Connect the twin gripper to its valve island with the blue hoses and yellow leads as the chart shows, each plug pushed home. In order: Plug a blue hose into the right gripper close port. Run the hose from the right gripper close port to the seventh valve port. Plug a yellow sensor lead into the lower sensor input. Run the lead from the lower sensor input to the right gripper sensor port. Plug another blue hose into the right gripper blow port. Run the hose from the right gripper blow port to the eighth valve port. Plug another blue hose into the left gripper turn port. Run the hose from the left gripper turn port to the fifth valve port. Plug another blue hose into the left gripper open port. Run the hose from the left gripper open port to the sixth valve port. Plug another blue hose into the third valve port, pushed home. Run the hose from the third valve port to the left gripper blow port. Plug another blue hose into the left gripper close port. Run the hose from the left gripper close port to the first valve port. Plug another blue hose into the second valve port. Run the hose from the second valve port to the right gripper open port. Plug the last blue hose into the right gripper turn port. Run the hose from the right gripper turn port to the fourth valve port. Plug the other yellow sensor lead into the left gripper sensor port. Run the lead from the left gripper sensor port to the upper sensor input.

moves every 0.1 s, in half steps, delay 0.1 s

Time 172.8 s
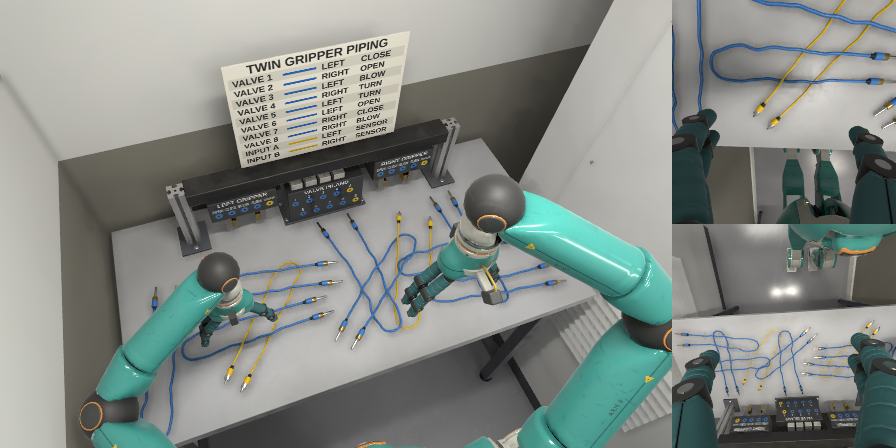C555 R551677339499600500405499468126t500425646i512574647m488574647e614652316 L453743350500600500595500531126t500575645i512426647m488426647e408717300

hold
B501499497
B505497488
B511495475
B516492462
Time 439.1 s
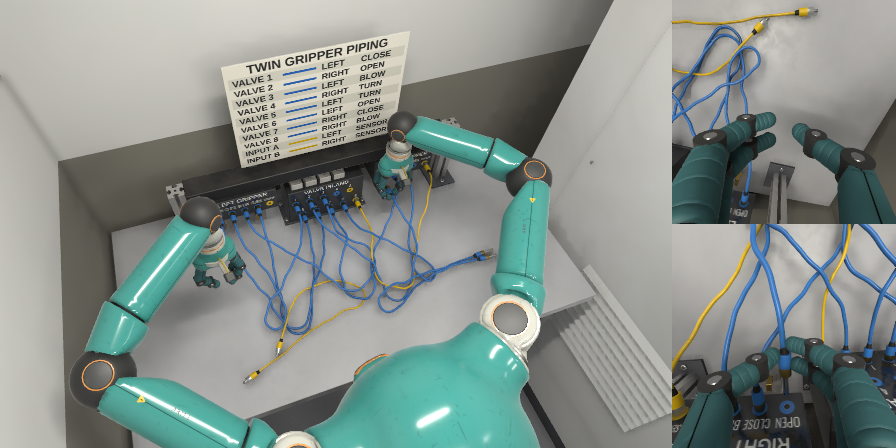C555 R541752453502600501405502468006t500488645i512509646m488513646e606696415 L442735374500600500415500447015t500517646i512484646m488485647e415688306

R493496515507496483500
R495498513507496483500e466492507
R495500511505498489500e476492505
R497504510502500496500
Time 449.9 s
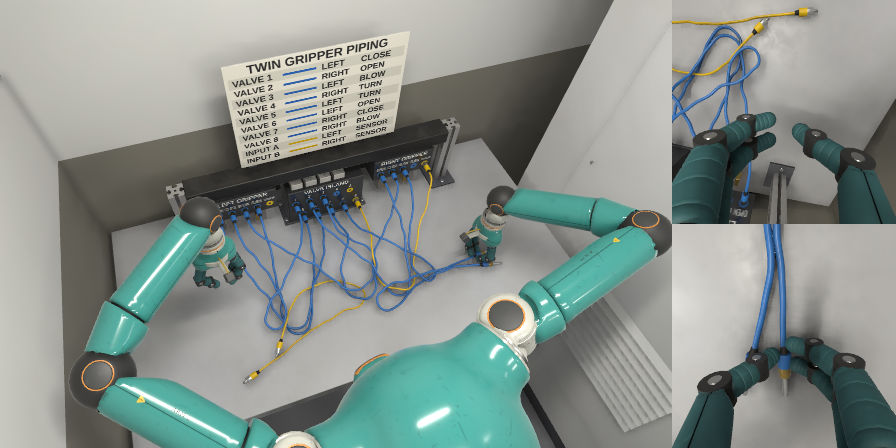C555 R602782422500600500457500590006t500488645i512509646m488512646e653692377 L442735374500600500415500447015t500517646i512484646m488485647e415688306

R497458502502498499500
R486442515506486488500
R474440526513472476500
R462446539516462474500
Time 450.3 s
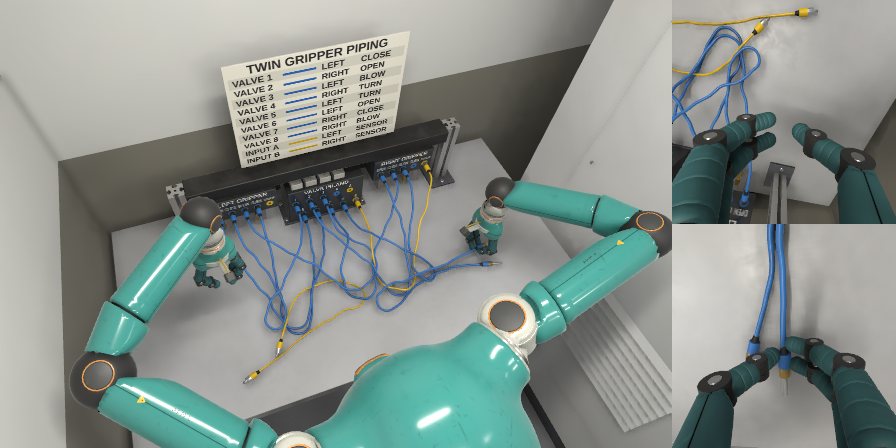C555 R601773424506600503451500587006t500488645i512509646m488512646e653691377 L442735374500600500415500447015t500517646i512484646m488485647e415688306

R456454546518456477500
R454458550519450479500
R456460548521446481500
R454460550523444484500
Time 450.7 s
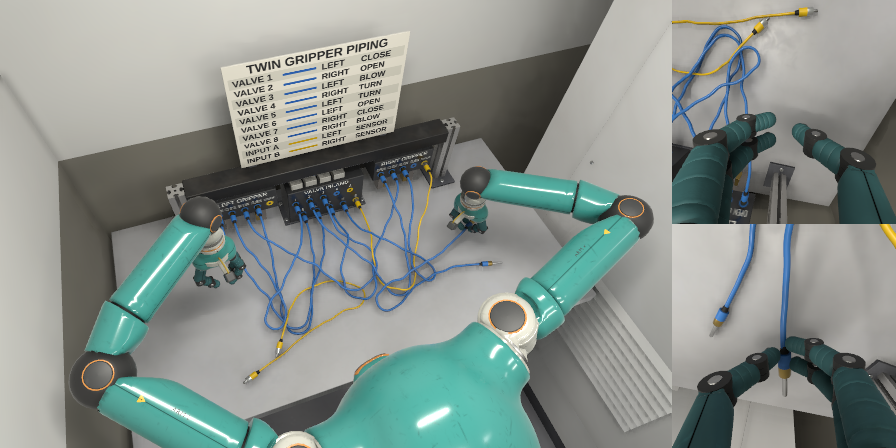C555 R592763435519596521424500565006t500488645i512509646m488512646e647692387 L442735374500600500415500447015t500517646i512484646m488485647e415688306

R456460548524444485500
R456460548526444489500
R456460548526446491500
R456460548517450496500
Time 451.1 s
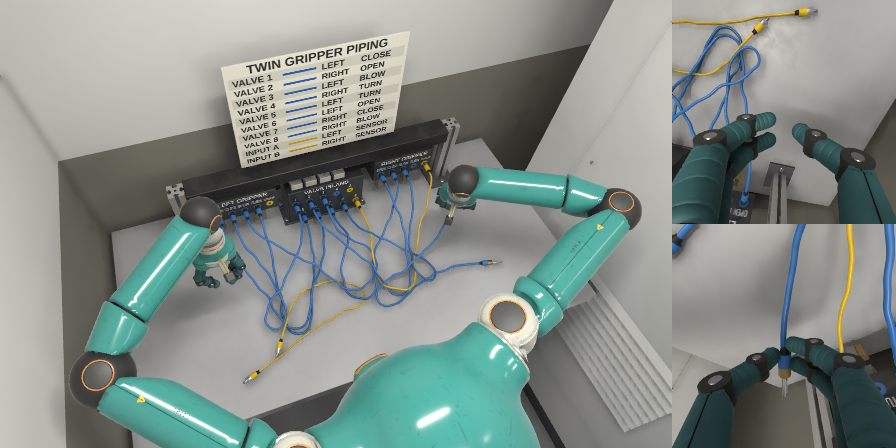C555 R582754446514588546404500529006t500488645i512509646m488512646e643692391 L442735374500600500415500447015t500517646i512484646m488485647e415688306

R459460549507454500500
R460458551501462502500
R460460548501470502500
R465466540501482502500
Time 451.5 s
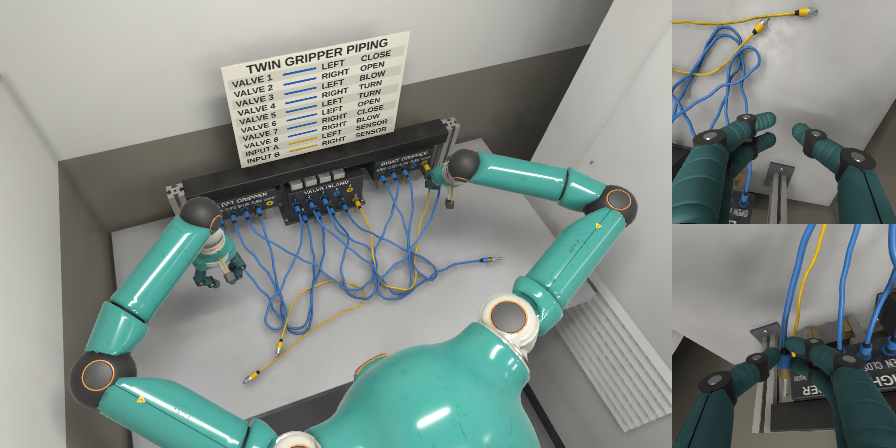C555 R571743458497585552400500495006t500488645i512510646m488512646e640692394 L442735374500600500415500447015t500517646i512484646m488485647e415688306

R473478531497492500500
R483500517483492497500e472494522
R490522507468484493500
R491536501457480491500
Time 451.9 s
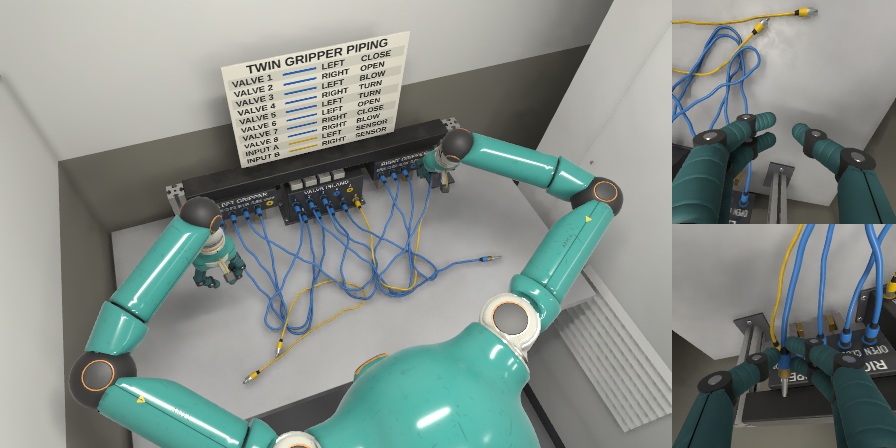C555 R567742462496589545401501489006t500488645i512510646m488512646e636692398 L442735374500600500415500447015t500517646i512484646m488485647e415688306

R492544499451478490500
R491540501449476490500
R492532503450476489500
R494518502468484493500
